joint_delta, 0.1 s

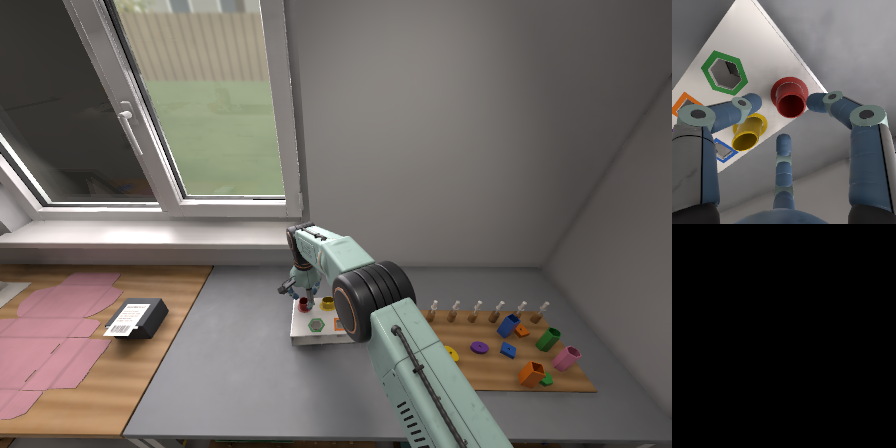R joints -28 65 46 -1 65 5, 595 330 110, -2 2 -100, 92 39 -1, 52, tips 0 -34 146, 30 17 146, -30 17 146. Torso joints 310. Base. Camera 57 214 799, 81 3 -58, 4 -100 0

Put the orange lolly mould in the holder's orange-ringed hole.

R522429616502455476501t500499500i500500500m499501500 B500500500
